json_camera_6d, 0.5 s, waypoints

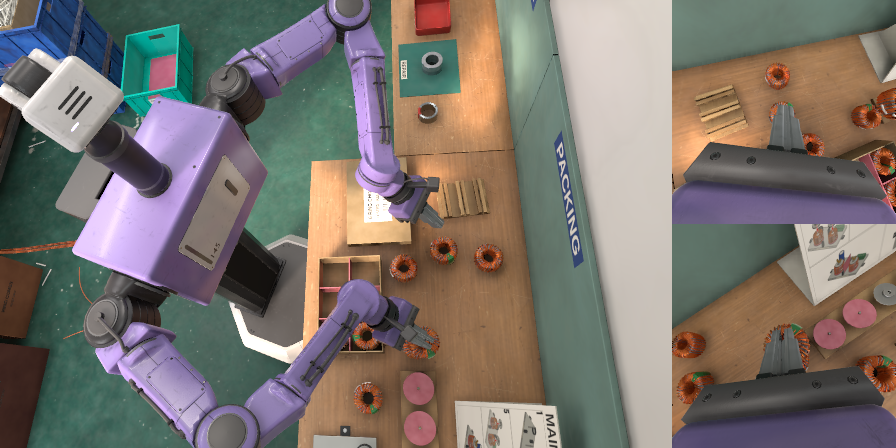R 192 252 974, 72 51 48, -45 86 -24, 4. L 228 -4 1029, 69 51 52, -46 86 -24, 0. Base. Camera 1165, -16 -34 -92
{"right": {"position": [0.192, 0.252, 0.974], "rotation": [0.532, 0.043, -0.846, -0.450, 0.861, -0.238], "gripper": 0.004}, "left": {"position": [0.228, -0.004, 1.029], "rotation": [0.563, 0.073, -0.823, -0.457, 0.858, -0.236], "gripper": 0.000}, "base": [0.000, 0.000, 0.000]}

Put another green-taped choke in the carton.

{"right": {"position": [0.081, 0.179, 1.030], "rotation": [0.531, 0.027, -0.847, -0.440, 0.863, -0.248], "gripper": 0.009}, "left": {"position": [0.228, -0.004, 1.029], "rotation": [0.563, 0.073, -0.823, -0.457, 0.858, -0.236], "gripper": 0.000}, "base": [0.000, 0.000, -0.001]}
